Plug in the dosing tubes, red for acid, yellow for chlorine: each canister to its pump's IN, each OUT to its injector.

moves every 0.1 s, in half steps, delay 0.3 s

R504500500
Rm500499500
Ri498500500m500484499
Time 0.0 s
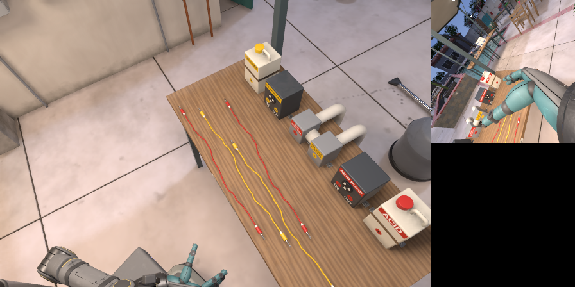C560 R477700280559511580571539441080t513490603i518589604m503590605e364722282

Ri496500500m500463488
R502500500i496500500m501452468
Ri497500500m502463463
Rm501483472
hold
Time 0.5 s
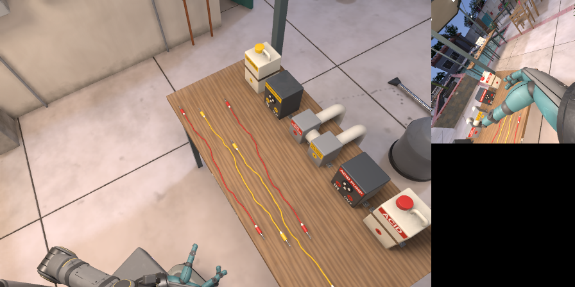C560 R477700280559511580571539441074t513490603i515589604m503563600e364722282

Rm500498494
Rm500500496
R504502502
R506506506500498504500
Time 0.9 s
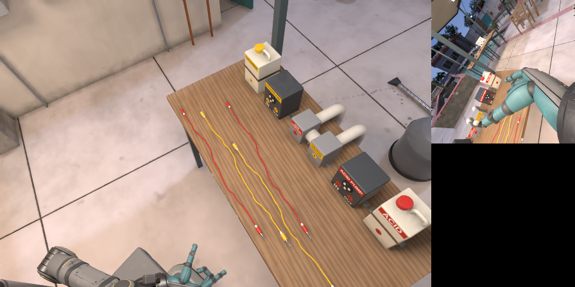C560 R477700279559511580571539441061t513490603i513589604m505537566e364722282

R509516516498494510500
R513528529495488516500e514484499
R516542541493482524500e522476499
R518554553491476532500e530468499
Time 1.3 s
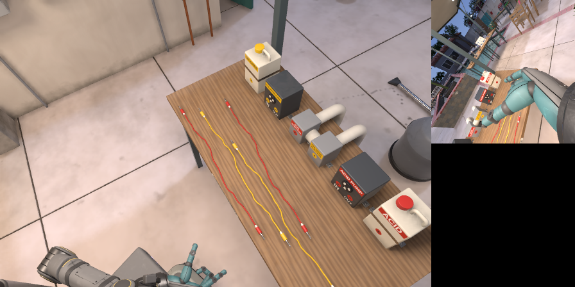C560 R478701280558513580571540442061t513489603i513589604m505537563e364721282

R517566565488468535500e538460496
R516570577484458535500e544456492
R516562585477448523500e549454486
R518540581472444501500e545458484
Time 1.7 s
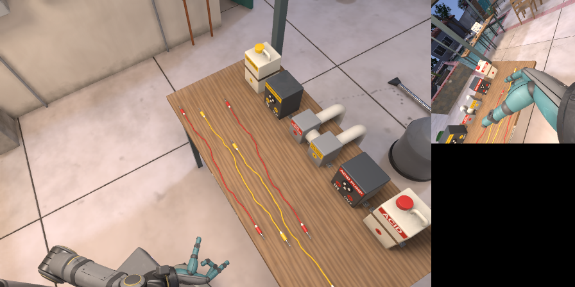C560 R479708287548523585571547447061t513489603i513589604m505537563e367718282

R525514569467444476500e535466484
R529490557464450454500e525476485
R536474548463456438500e519482485
R540464540459460428500e513486485
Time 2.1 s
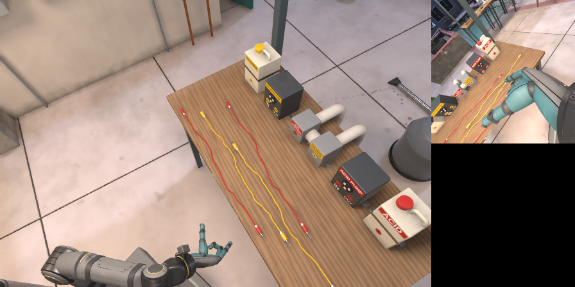C560 R481718300521538590579548461061t513489603i513589604m505537563e374711280

R542458534456464422500e513488485
R545456532452468418500e513488485
R547452530448474415500e513488485
R549452526444480413500e513488485
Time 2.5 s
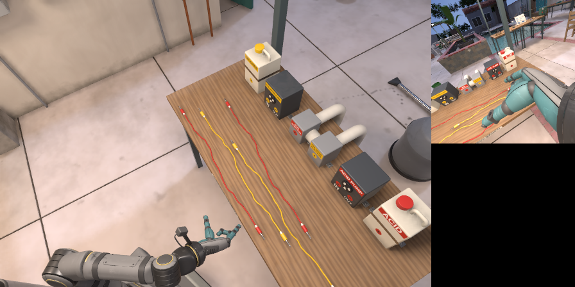C560 R486714308513552584597511478061t513489603i513589604m505537563e378707278

R551452522440486413500e515488485
R551454516436492415500e515488485
R551454512432500417500e515486483
R552456504430508421500e517486483
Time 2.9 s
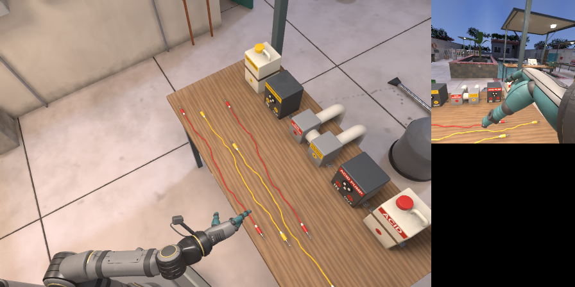C560 R494707312530565569592461497061t513489603i513589604m505537563e380705275

R554456497429518429500e521484479
R569464477454534450500e538476466
R590496454514550491500e565466445
R609550439584562534500e591462436
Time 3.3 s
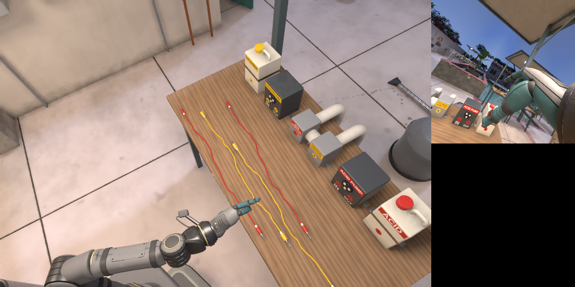C560 R503699313561566544565427519061t513489603i513589604m505537563e383703273

R611604437631570560500e609466443
R601650445645576567500e618476461
R582682454639586563500e621486482
R560700463624596556500
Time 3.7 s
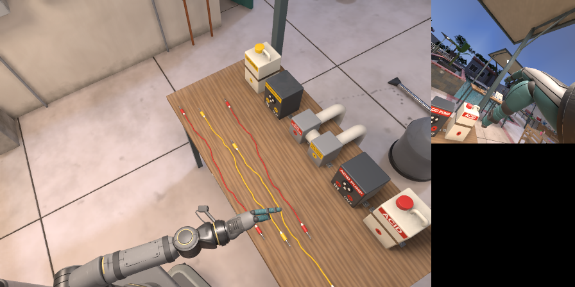C560 R520702305572560535568430481061t513489603i513589604m505537563e396697263

R537704474606608547500
R515688489584612540500e626522548
R495664512562610535500e619534566
R474638535545600532500e606544581
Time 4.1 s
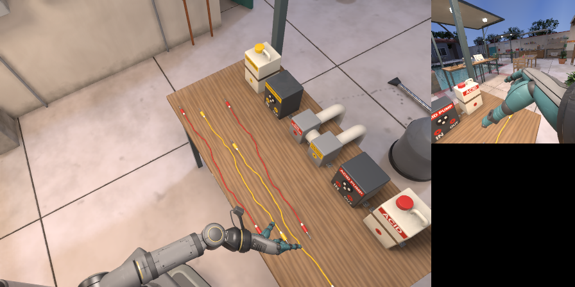C560 R532733298573554542554493416061t513489603i513589604m505537563e416695261

R456620552528592533500e592554588
R435610563518584535500e578560590
R419602568508576534500e564566589
R409594570500568534500e550568586
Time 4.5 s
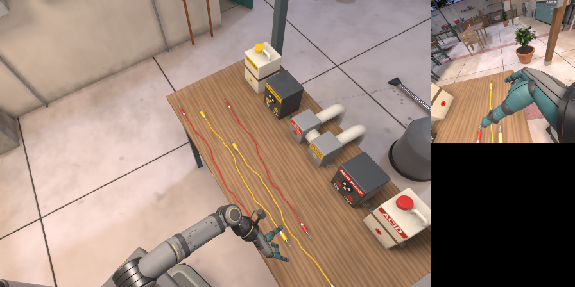C560 R531755300579558518504525403061t513489603i513589604m505537563e431699269

R401584567495560532500e536570582
R399572563491552530500e524568575
R401558557489544528500e515564567
R407548552487536525500e509560558
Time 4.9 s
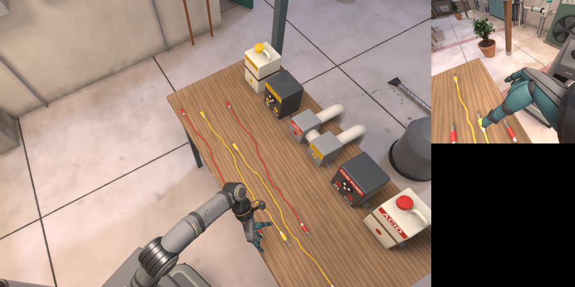C560 R517772310569572489458527413061t513489603i513589604m505537563e442709284

R416538546485530521500e506554552
R426530539485524519500e502548544
R438522531487520515500e500540536
R451518524489514512500e499532528
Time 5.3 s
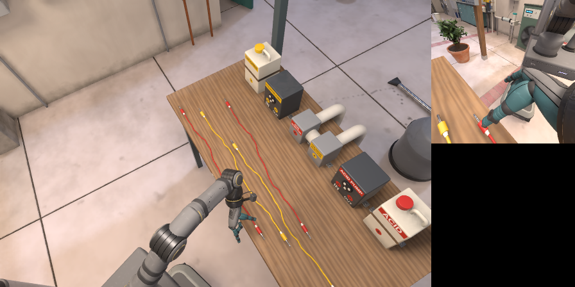C560 R499783320550580467433512426061t513489603i513589604m505537563e445722297

R465512516492510508500e497524520
R478506509496506506500
R490502504
hold
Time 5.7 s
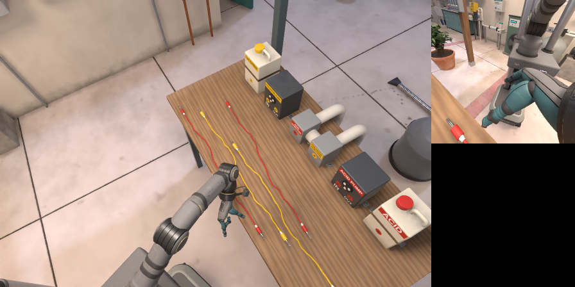C560 R489787324541581457426502433061t513489603i513589604m505537563e445728303

hold
hold
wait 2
R502498498
hold
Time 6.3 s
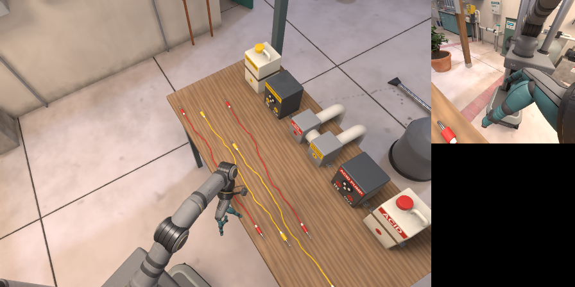C560 R488787325539581456425500434061t513489603i513589604m505537563e445729303

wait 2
Rt500504501i500497501
Rt500509501i500491501
Rt500511501i500489501
Rt500513500i500488500
Rt500512500i500488500
Rt500512500i500487500
Rt500504500i500496500
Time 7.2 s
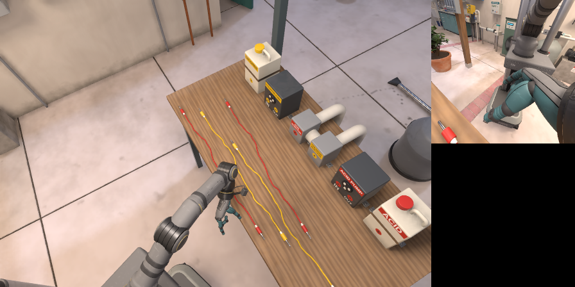C560 R488787325539581456425500434046t513499605i513579605m505537563e445729303

Rt501521497i501481497m501500498
Rt500501500i500497500m501500500
Rt500502500i500498500
Rt499496501i499505501
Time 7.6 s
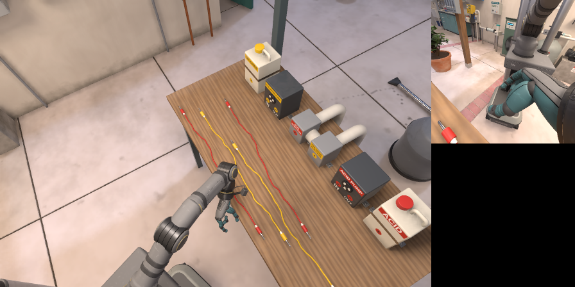C560 R488787325539581456425500434029t513510605i513567605m505537563e445729303

hold
hold
hold
hold
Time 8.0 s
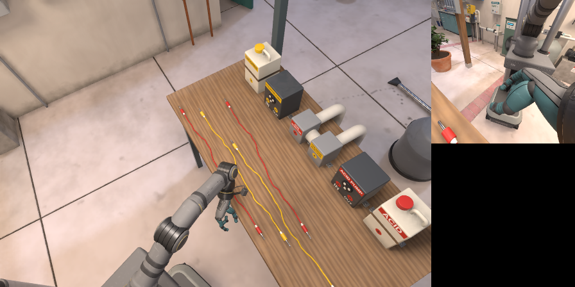C560 R488787325539581456425500434022t512515605i513563605m506537563e445729303

B504501497
B513505490
B525509481
B536512472
B546515465
R504502500 B554518459
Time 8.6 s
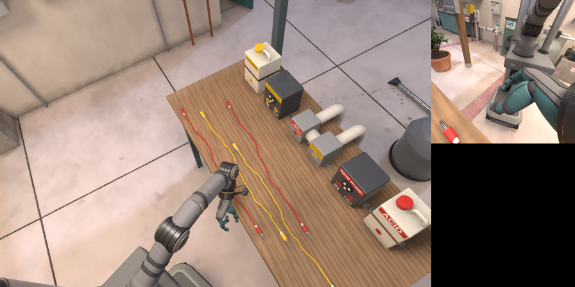C560 R490786325539581456424501434022t512515605i513563605m506537563e447729305

B559519455
B562519452
B563520452
B561520454
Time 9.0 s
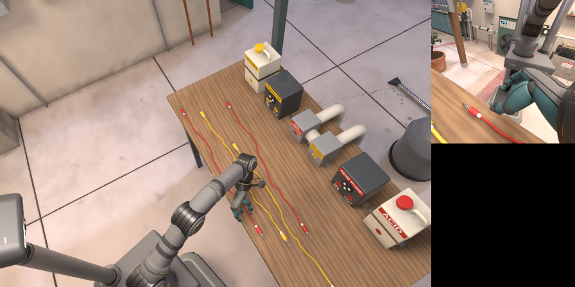C560 R505787334534581453418500442022t512515605i513563605m506537563e460729318

B556518457
B549515462
B541513468
B531510476
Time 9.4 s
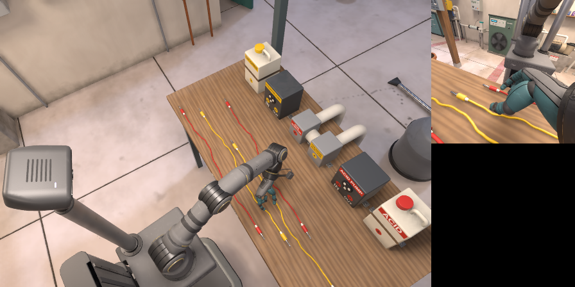C560 R529787344527581448411500454022t512515605i513563605m506537563e481729334

B519507485
hold
R496496496
hold
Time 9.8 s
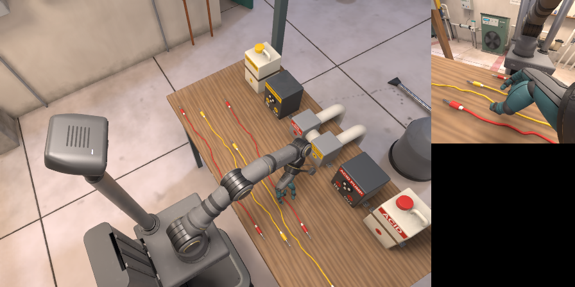C560 R546787348522581446407500463022t512515605i513563605m506537563e497729342

hold
hold
hold
R502502496
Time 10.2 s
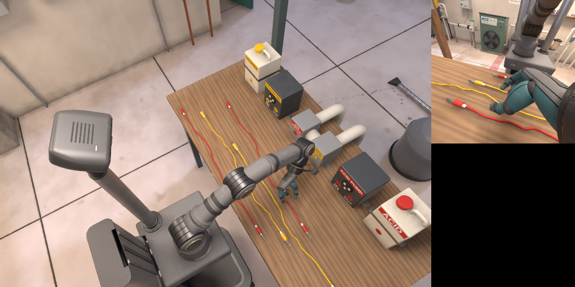C560 R547787348521581446407500464022t512515605i513563605m506537563e499729343

R509514484
R515528471
R518534463
R518534465500502500500
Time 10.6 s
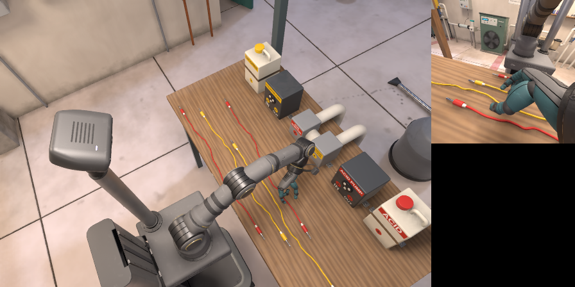C560 R547787348521581446407500464022t512515605i513563605m506537563e499729343

R513524475
hold
hold
hold
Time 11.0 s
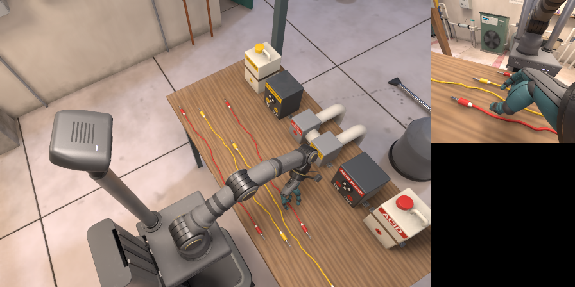C560 R550792343521581445407500464022t512515605i513563605m506537563e501730342

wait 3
R513516483500502500500t500507500i500495500
R524534465500506500500
R539556446500508500500t500507500
R543566438500510500500t500506500i500495500
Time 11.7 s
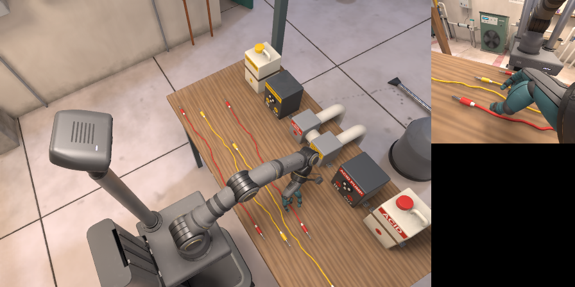C560 R550794342521581445406500465022t512515605i513563605m506537563e501731341

R539566442t500505500e537556472
R526558455t500504500i500495500
R515540473500502500500t500505500i500495500
Rt500505500i500495500
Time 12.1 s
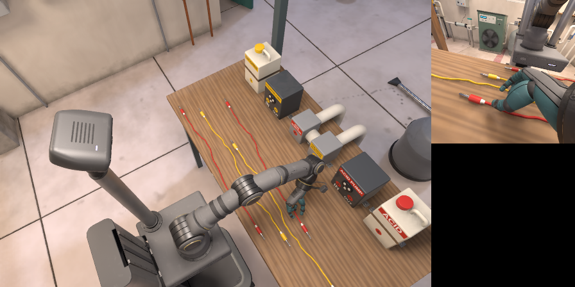C560 R555801335518581444405500469012t513522605i513558605m506537563e506737339

Rt500505500i500495500
Rt499505500i501495500
Rt499506500i501495500
Ri501494500
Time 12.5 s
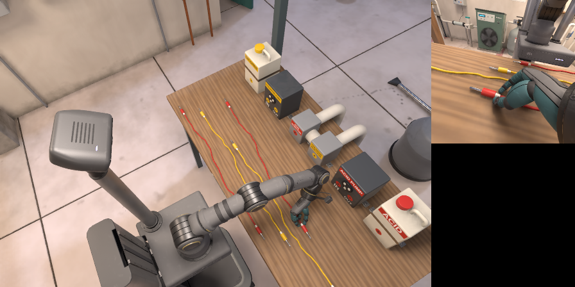C560 R559808330517581444404500471004t514528605i513552605m506537563e509743336

Rt499506498i501494498m499500499
Rt499514495i502487495m500500497
Rt500521492i503481492
Rt500521492i503481492m500500497
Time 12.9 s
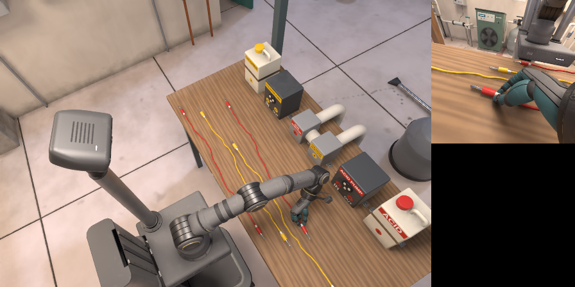C560 R559808330517581444404500471000t514531606i514548606m506537563e509743336

Rm500500497
hold
Rm500500497
hold
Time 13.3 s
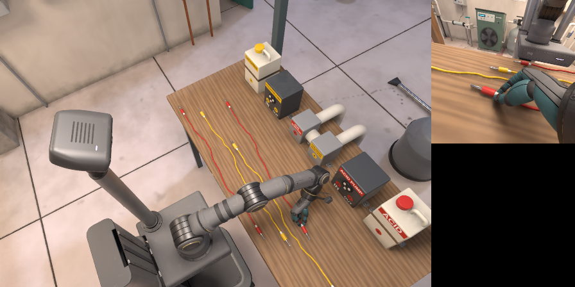C560 R559808329517581444404500471000t515532605i515548606m505537559e509743336

R502486496500498500500t499518493i502482493m500500497
R504458494500494500500t499517494i502483494
R513436487500484500500i502484494m500500498
R521434479500470500500t499512496i500488496m500500498
R529448471500458500500t499509497i497492497m500501499
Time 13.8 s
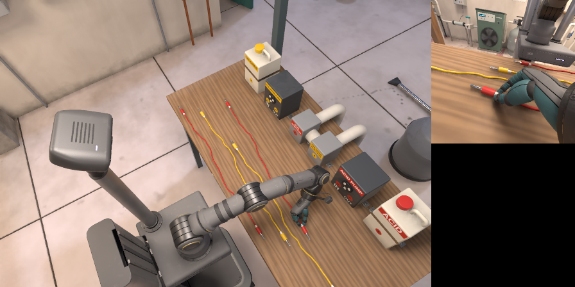C560 R559807329518581444405500470000t515532605i514548606m505537555e509743336

R534466468500452500500
R536478466500448500500m500500501
R538486466498448500500m500499502
R538490466500448500500
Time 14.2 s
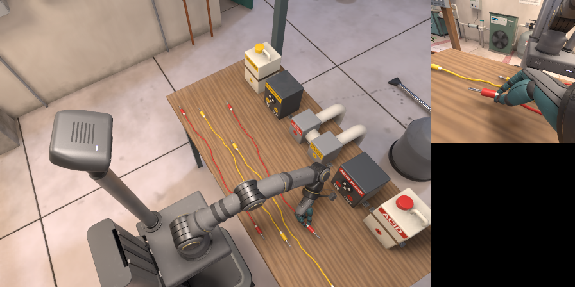C560 R563798326527581448411500455000t512532605i514548606m505537553e507735335

R538492466500450500500
R538492464500450500500
R538494464500448500500
R538494466500448500500
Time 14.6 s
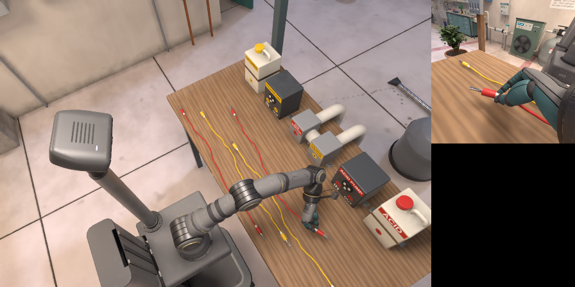C560 R569796321541581458428500431000t512532605i513548606m505537555e503727332

R538494464500448500500
R538492464500450500500
R538492464500450500500m500500501
R538492464500450500500
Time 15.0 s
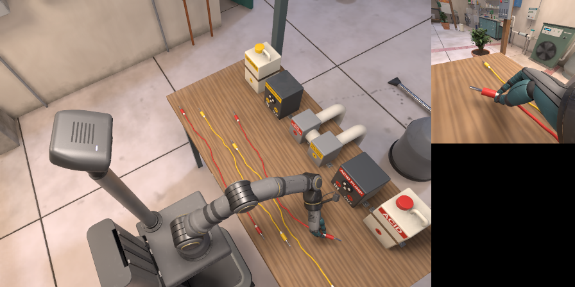C560 R576795315551581471451500413000t512532605i513548606m505537555e500721329

R538492464500448500500
R540492464500448500500
R542494464500448500500
R544496466500448500500t502511497i502490497m500500499
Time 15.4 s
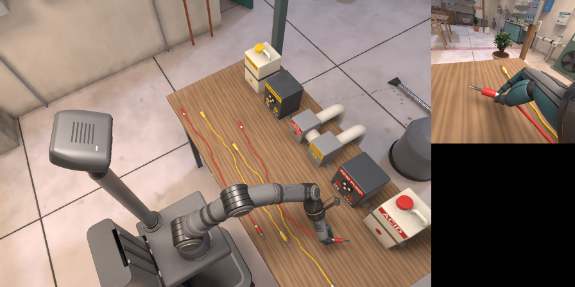C560 R582794310557581486477500403000t512532605i513548606m505537556e497716324

R550498468500450500500t502512496i502488496
R559504475500450500500t502513496i502487496m500501498
R575512481500450500500t502514495i502486495
R580522494500458500500t502515495i503485495m500501498
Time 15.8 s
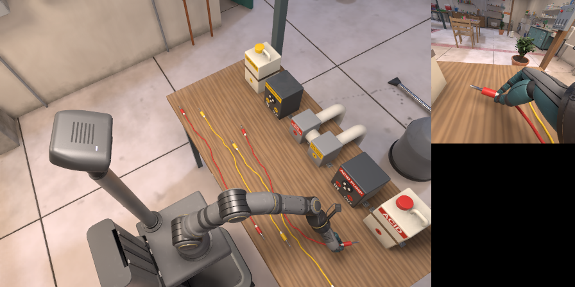C560 R589793305558581503506500400000t512532605i513548606m505537556e494713319

R578526508500470500500
R561524515
R537516514m500500499
R516508507500498498500
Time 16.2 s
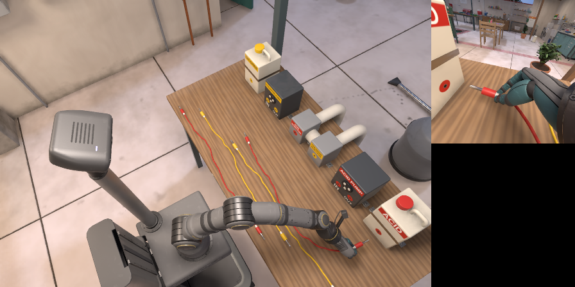C560 R601795303555581518532500405000t512532605i514548607m505538554e498715315

R504502502
Rt500512496i499489496
Rt500509497i499492497m500500501
Rm500499502
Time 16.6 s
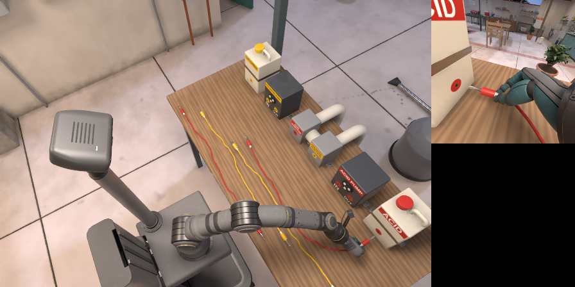C560 R607798305554581521536500407000t513532606i516547607m506538553e503721314

Rm500499503
hold
hold
R506498508
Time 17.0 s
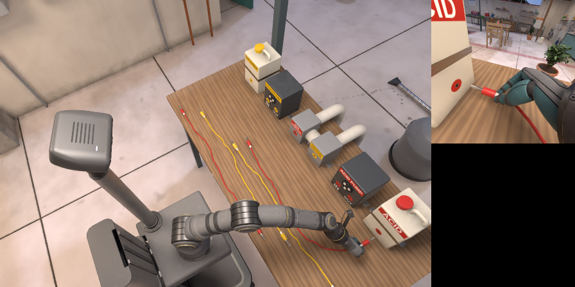C560 R607798305555581521536500407000t512532605i513548606m506537554e503721314

R511496517
R515496523
R515496525
R515496521
R515498515
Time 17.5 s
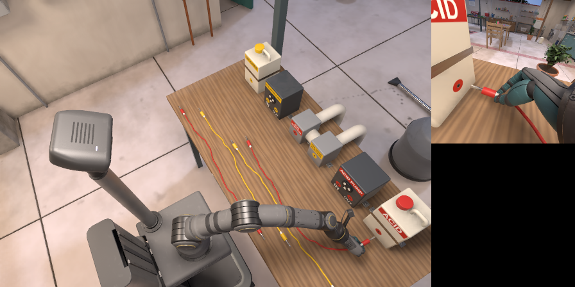C560 R608798306555581521536499407000t512532605i513548606m505537556e503722314

R516498509
R516500509
R514496505500496502500
R512496503500494504500
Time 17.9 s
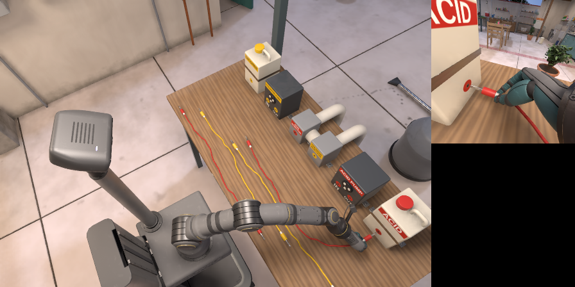C560 R610797309555581521536499407000t512532605i513548606m505537556e504724315

R512496501500494506500
R512496503
R508496502500496504500
hold
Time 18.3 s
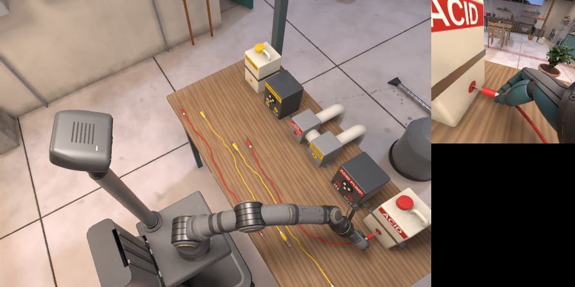C560 R612797310554582522538500407000t512532605i513548606m506537556e506726314

hold
R502500500500500500500
hold
hold
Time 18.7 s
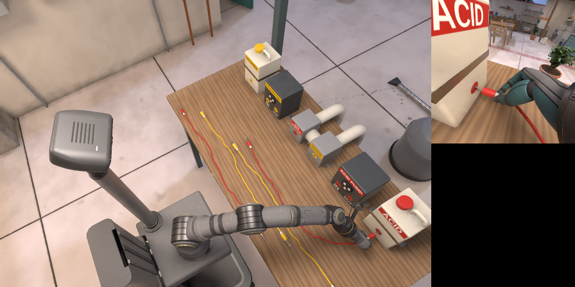C560 R614797311551583523540501408000t512532605i513548606m505537556e506727313

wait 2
R502502502
R510504508
R517504513
R517502513t501510497i501490497
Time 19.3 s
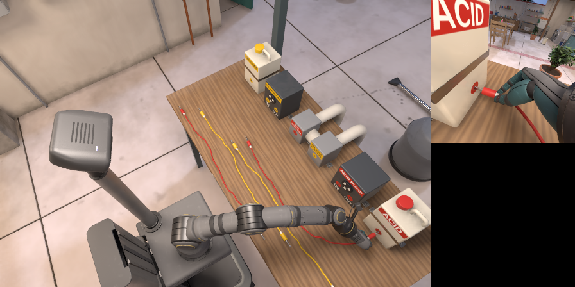C560 R614797311551583523540501408000t512532605i513548606m506537556e507727313

R514502511t503511497i502489497
Rt503512496i502488496m500500499
Rt503513496i502486495m500501498
Rt503514496i502485495
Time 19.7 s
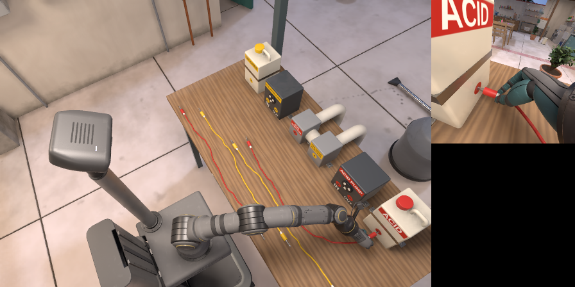C560 R616797312551583522539501408000t511532605i513549607m506537556e508730313

Rt503515495i503485494
Rm500500499
Ri503484494
Rm500500499
hold
